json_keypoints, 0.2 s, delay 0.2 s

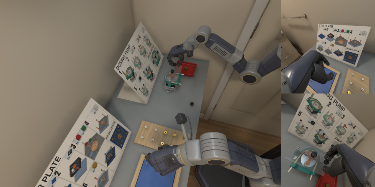R 570 -260 933, -1 0 -100, 100 -3 -1, 22, tips 15 27 125, 25 64 125, 7 64 126, -10 43 56, -22 41 51. L 497 284 1018, 37 -31 -88, -64 -77 0, 15, tips 15 -26 124, 15 -68 125, 6 -43 74, -10 -40 66, -21 -39 59. Base. Camera 422 451 1635, 30 -51 -81, -92 -38 -9
{"right": {"points": [570.6, -260.4, 1052.9, 548.7, -259.7, 933.1, 590.6, -261.0, 932.8], "thumb": [14.8, 27.1, 124.6], "index": [24.7, 63.6, 125.1], "middle": [6.5, 64.5, 125.7], "ring": [-10.0, 42.8, 55.7], "little": [-21.8, 41.4, 50.6]}, "left": {"points": [452.6, 320.8, 1122.9, 485.8, 270.5, 1017.6, 508.3, 297.5, 1017.7], "thumb": [14.7, -25.5, 124.4], "index": [14.9, -68.3, 125.0], "middle": [6.3, -43.0, 74.0], "ring": [-10.2, -40.1, 65.9], "little": [-21.2, -39.1, 59.3]}, "base": [0.0, 0.0, 0.000]}

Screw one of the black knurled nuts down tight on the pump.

{"right": {"points": [570.6, -260.9, 1052.9, 555.9, -276.8, 933.0, 584.2, -246.2, 932.8], "thumb": [14.9, 27.2, 124.6], "index": [24.8, 63.6, 125.8], "middle": [6.6, 64.0, 125.6], "ring": [-10.1, 43.0, 55.3], "little": [-21.4, 41.4, 50.7]}, "left": {"points": [452.8, 321.0, 1122.7, 486.1, 270.8, 1017.4, 508.5, 297.7, 1017.5], "thumb": [14.6, -25.3, 124.4], "index": [14.7, -67.0, 124.9], "middle": [6.3, -43.2, 74.3], "ring": [-10.3, -40.1, 65.7], "little": [-21.6, -38.9, 59.4]}, "base": [0.2, 0.0, 0.000]}
